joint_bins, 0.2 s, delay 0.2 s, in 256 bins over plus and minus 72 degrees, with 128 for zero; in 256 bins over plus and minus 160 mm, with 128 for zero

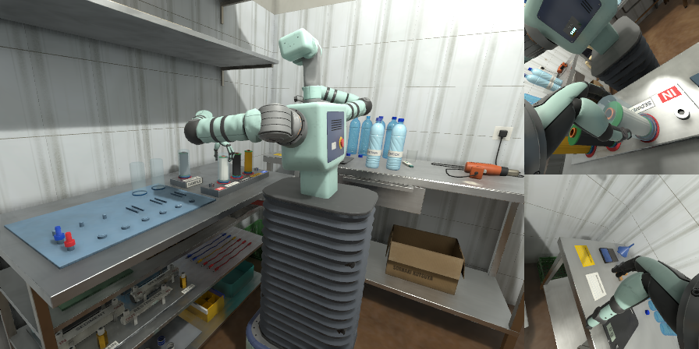R joints 110 139 -81 135 -140 118 -145, 269 -505 314, 0 0 -100, 50 -87 1, 81, tips 13 -10 103, 18 89 104, 3 90 105. L joints 84 26 -60 69 161 -131 -51, 446 17 148, 0 -1 -100, 95 31 0, 52, tips 14 -7 105, 21 -71 105, 6 -71 105. Torso joints 255. Base. Camera -303 924 393, 49 -83 -26, -86 -52 3

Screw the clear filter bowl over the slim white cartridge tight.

128 128 128 128 128 128 128 255 128 128 128 128 128 128 128 128 128 127 129 129 129 127 129 129 182 128 130 128 128 125 128 128 127 128 128 128 128 128
